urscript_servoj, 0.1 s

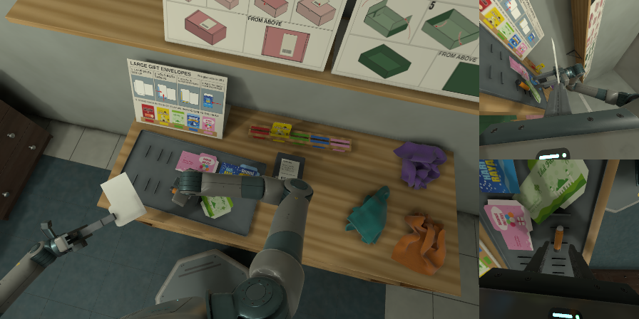R joints 39 34 -66 121 -136 84 -158, 488 -70 86, 20 27 -94, -78 62 1, 51. L joints 6 58 -46 106 -12 46 123, 428 161 196, 22 -97 11, -34 3 94, 0. Torso joints 820. Base. Camera 179 -219 1131, 34 -10 -93, -26 -96 1
servoj([0.6836, 0.5901, -1.1432, 2.1195, -2.3775, 1.4711, -2.7589]) # right
rq_move(154) # right
servoj([0.1102, 1.0083, -0.7960, 1.8502, -0.2121, 0.7973, 2.1545]) # left
rq_move(255) # left
set_torso([0.820])
set_base([0.000, 0.000, 0.0000])

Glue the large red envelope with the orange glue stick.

servoj([0.6805, 0.5889, -1.1537, 2.1086, -2.3881, 1.4573, -2.7650]) # right
rq_move(180) # right
servoj([0.1105, 1.0078, -0.7963, 1.8492, -0.2123, 0.7980, 2.1544]) # left
set_base([0.000, 0.000, 0.0001])
